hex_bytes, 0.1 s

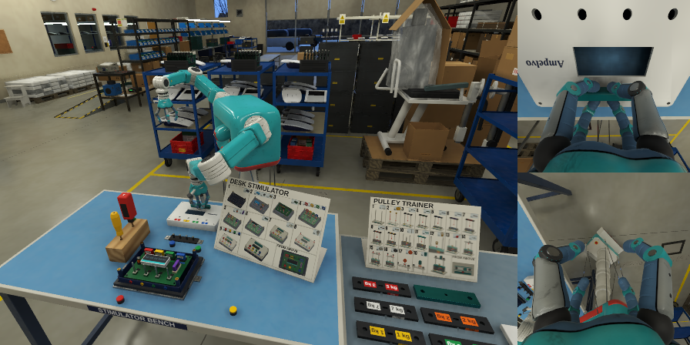R -552 478 1651, 1 100 0, 92 -1 39, 72, tips 0 -43 123, 43 0 123, 0 43 123, -43 0 123. L -299 759 1154, 0 100 1, -85 1 -53, 19, tips 0 16 122, 17 0 122, 0 -16 123, -17 0 123. Base. Camera 800, -1 45 89, 100 2 0

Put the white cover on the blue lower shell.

8008008008008008006DF80080080080080080080080080080080080081D81C7AB800800800F8080080080080680080C8007FA80D7FA80080D800800800
